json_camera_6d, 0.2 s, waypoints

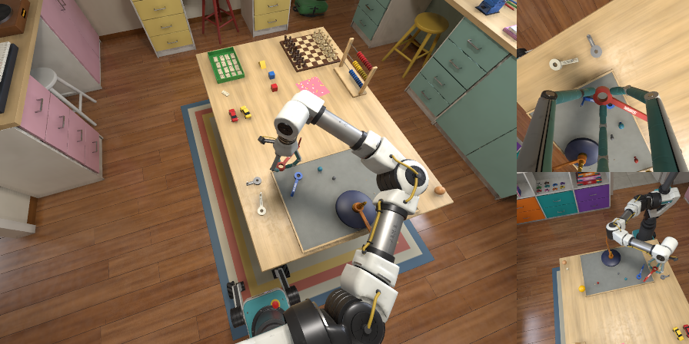R 92 -26 857, 0 41 91, 63 -71 32, 33, tips 0 -23 199, 19 11 199, -19 12 199. Base. Camera 925, -1 -42 -91
{"arm": {"position": [0.092, -0.026, 0.857], "rotation": [-0.780, -0.569, 0.260, 0.626, -0.712, 0.319], "gripper": 0.033, "thumb": [0.000, -0.023, 0.199], "index": [0.019, 0.011, 0.199], "middle": [-0.019, 0.012, 0.199]}, "base": [0.000, 0.000, 0.000]}

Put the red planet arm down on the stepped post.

{"arm": {"position": [0.158, -0.001, 0.842], "rotation": [-0.802, -0.538, 0.260, 0.597, -0.729, 0.335], "gripper": 0.018, "thumb": [0.000, -0.011, 0.195], "index": [0.003, 0.001, 0.193], "middle": [-0.003, 0.002, 0.193]}, "base": [0.000, 0.000, 0.000]}
